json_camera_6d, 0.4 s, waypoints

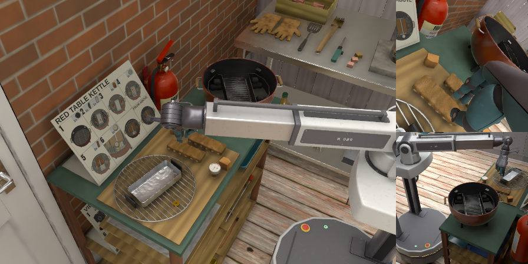R -57 19 1324, -1 72 70, 37 -64 67, 14, tips 15 33 122, 24 62 123, 6 63 123, -8 31 78, -18 33 70. Base. Camera 1981, 1 -70 -71
{"arm": {"position": [-0.057, 0.019, 1.324], "rotation": [-0.931, -0.262, 0.255, 0.365, -0.645, 0.671], "gripper": 0.014, "thumb": [0.015, 0.033, 0.122], "index": [0.024, 0.062, 0.123], "middle": [0.006, 0.063, 0.123], "ring": [-0.008, 0.031, 0.078], "little": [-0.018, 0.033, 0.070]}, "base": [0.000, 0.000, 0.000]}

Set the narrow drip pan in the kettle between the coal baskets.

{"arm": {"position": [-0.094, 0.109, 1.325], "rotation": [-0.739, -0.484, 0.469, 0.671, -0.459, 0.582], "gripper": 0.015, "thumb": [0.015, 0.033, 0.122], "index": [0.024, 0.062, 0.123], "middle": [0.006, 0.063, 0.123], "ring": [-0.008, 0.031, 0.077], "little": [-0.018, 0.033, 0.070]}, "base": [0.000, 0.000, 0.000]}
